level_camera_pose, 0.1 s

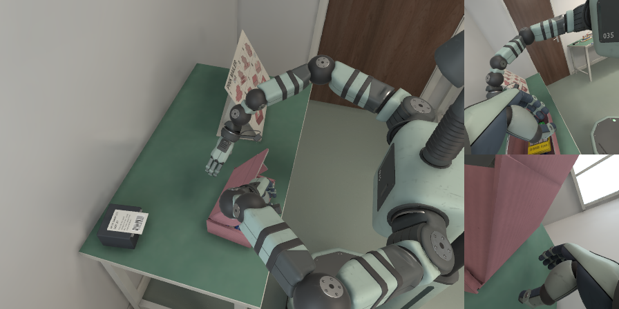R -46 917 731, -24 97 9, -43 -2 -90, 60, tips 13 2 104, 17 75 105, 3 75 105, -11 76 102. L 109 793 514, 45 89 4, -14 11 -98, 18, tips 13 -24 104, 17 -54 105, 3 -55 105, -10 -55 102. Base. Camera 1830, 0 76 65, 100 0 0
R488729433476597509457498410060t500500500i500500500m500500500r500500500 L527698379545589504486511402018t500500500i500500500m500500500r500500500 B500500500

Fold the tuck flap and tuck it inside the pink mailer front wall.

L531693391559581499490507401018i500501500
